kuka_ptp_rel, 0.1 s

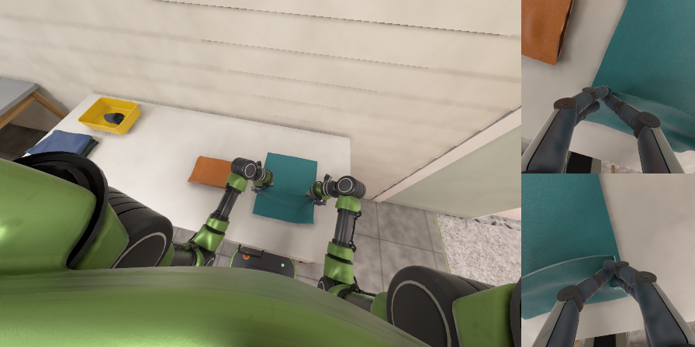R joints 2 -8 116 40 -96 106, 429 -164 883, 5 1 -100, -18 -98 -1, 0, tips 0 -3 146, 12 2 147, -12 12 147. L joints -13 -8 117 32 -83 127, 430 79 889, 4 0 -100, 35 -94 2, 0, tips 0 3 145, 12 -9 148, -12 -18 145. Torso joints 671. Base. Camera 96 14 1658, 47 11 -88, 22 -97 0

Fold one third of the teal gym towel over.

R: PTP_REL {A1 -0.12, A2 1.23, A3 -2.03, A4 -0.10, A5 0.19, A6 -0.76}
L: PTP_REL {A1 0.43, A2 0.83, A3 -2.02, A4 0.56, A5 0.91, A6 -1.72}
